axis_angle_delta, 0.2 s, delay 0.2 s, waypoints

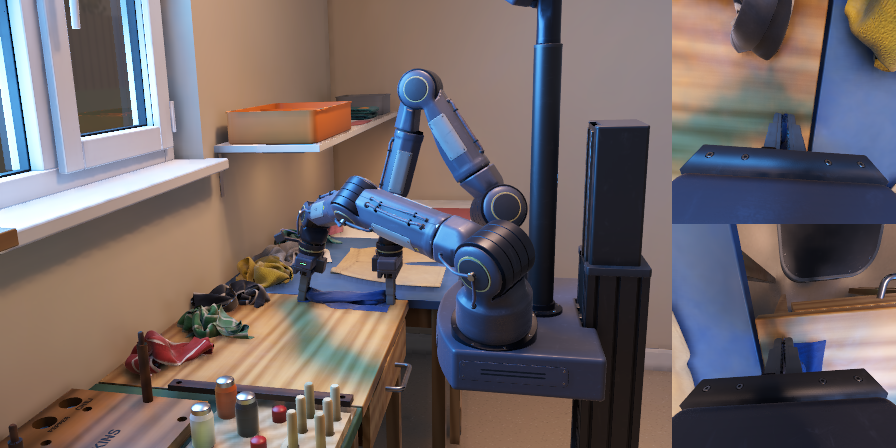R 325 -232 773, 0 -1 -100, 0 100 -1, 3. L 560 -226 775, 22 0 -97, 0 -100 0, 7. Base. Camera 41 1355 1353, 25 -94 -23, -97 -25 -4

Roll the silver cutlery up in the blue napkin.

right position: 0.0 0.0 0.3; rotation: 0.97 -0.10 -0.23 0.6; gripper: 0.4
left position: -0.1 0.0 0.2; rotation: -0.05 -0.06 1.00 0.7; gripper: 0.5
base: 0.0 0.0 0.0
